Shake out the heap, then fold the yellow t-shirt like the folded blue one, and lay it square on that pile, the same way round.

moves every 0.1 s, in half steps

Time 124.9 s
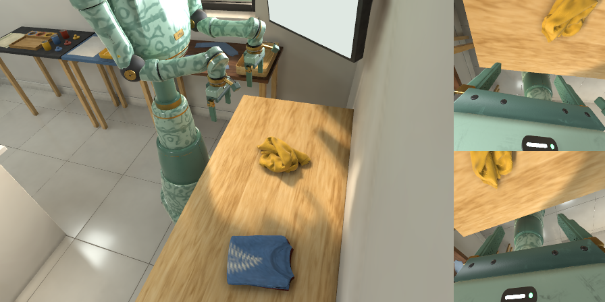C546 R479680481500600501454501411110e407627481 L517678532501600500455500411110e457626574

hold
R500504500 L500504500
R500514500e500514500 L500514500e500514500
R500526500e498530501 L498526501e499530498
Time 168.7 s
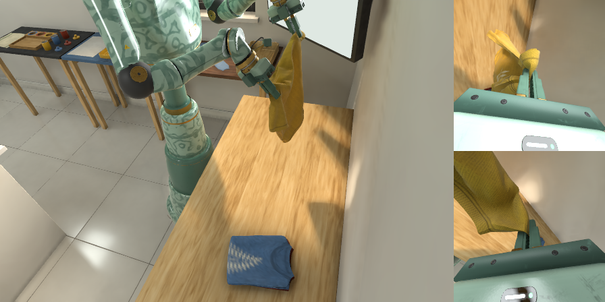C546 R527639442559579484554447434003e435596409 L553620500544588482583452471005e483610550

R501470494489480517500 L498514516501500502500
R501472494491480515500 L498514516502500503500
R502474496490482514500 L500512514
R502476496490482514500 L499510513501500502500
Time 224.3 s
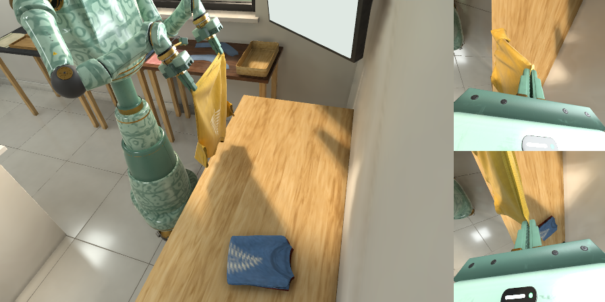C546 R459646471545589488583454468004e380605429 L482646535542588480584453472003e410638583

hold
hold
hold
hold
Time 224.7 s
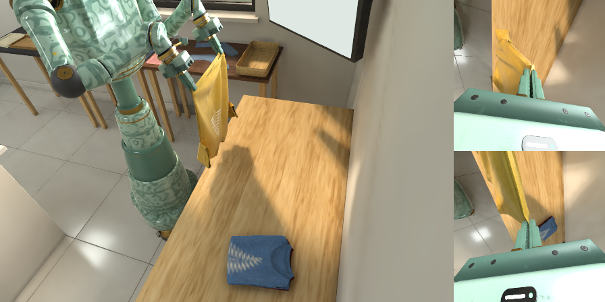C546 R459646471545589488583454468004e380605429 L482646535542588480584453472003e410638583

hold
hold
hold
hold
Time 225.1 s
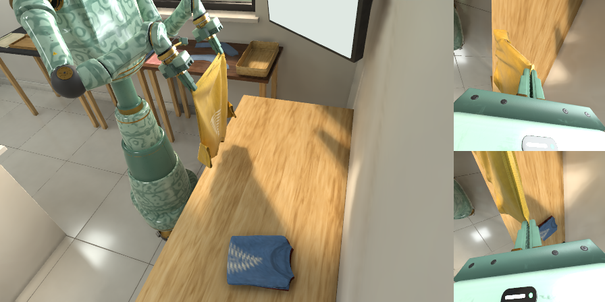C546 R459646471545589488583454468004e380605429 L482646535542588480584453472003e410638583

hold
hold
hold
hold
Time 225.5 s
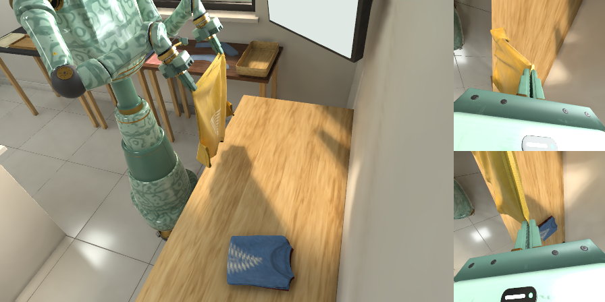C546 R459646471545589488583454468004e380605429 L482646535542588480584453472003e410638583

hold
hold
hold
hold
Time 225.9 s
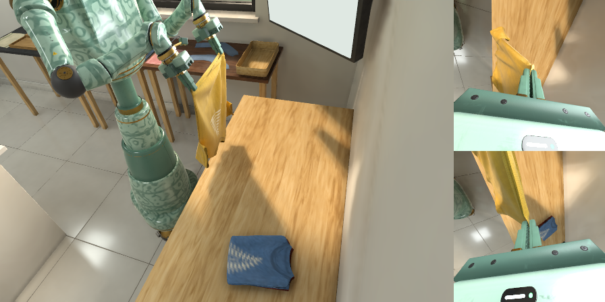C546 R459646471545589488583454468004e380605429 L482646535542588480584453472003e410638583

hold
hold
hold
hold
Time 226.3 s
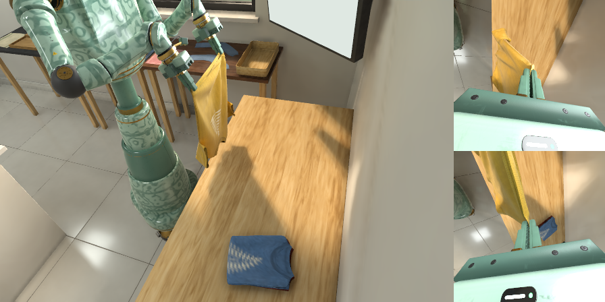C546 R459646471545589488583454468004e380605429 L482646535542588480584453472003e410638583

hold
hold
hold
hold
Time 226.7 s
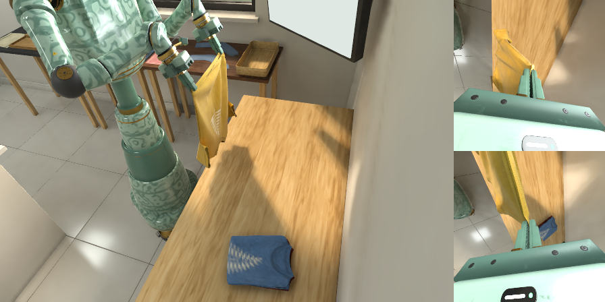C546 R459646471545589488583454468004e380605429 L482646535542588480584453472003e410638583

hold
hold
hold
hold
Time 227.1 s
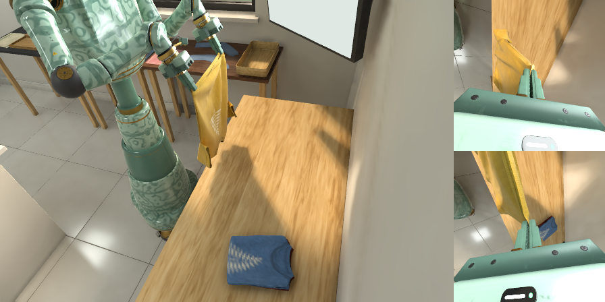C546 R459646471545589488583454468004e380605429 L482646535542588480584453472003e410638583

hold
hold
hold
hold
hold
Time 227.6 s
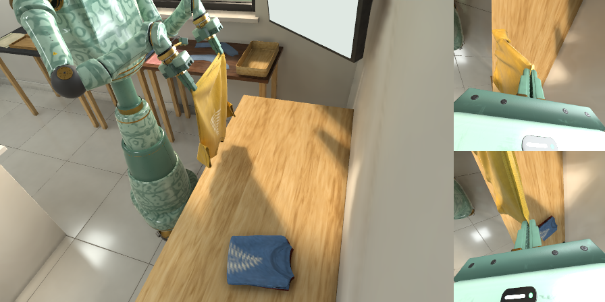C546 R459646471545589488583454468004e380605429 L482646535542588480584453472003e410638583

hold
R479500509 L482498509
R460502516499500498500 L463500517499500498500
R457502518498500497500 L455502519
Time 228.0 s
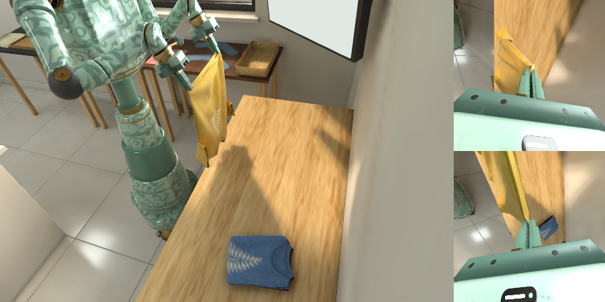C546 R454647473546588488582453468004e378605428 L477646537543588479584453472003e406639584

R460504519499500496500 L460502519501500497500e468512524
R468506514 L469506515499500498500
R478508510499502498500 L478508510499500498500
R486510507499502498500 L486508507499500498500
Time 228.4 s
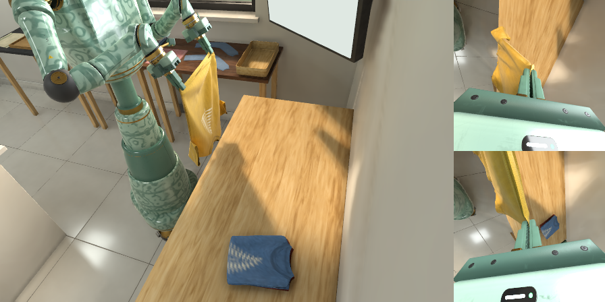C546 R447648476548587487581451467004e374607428 L471648540545587479583451473003e400641589

R489512505499500498500 L489512505499500498500e481504508
R492520503500500500500 L492520503500500500500e478504500
R497528502501500502500 L496528501501500502500e488502503
R500532500502500503500 L500532500502500503500
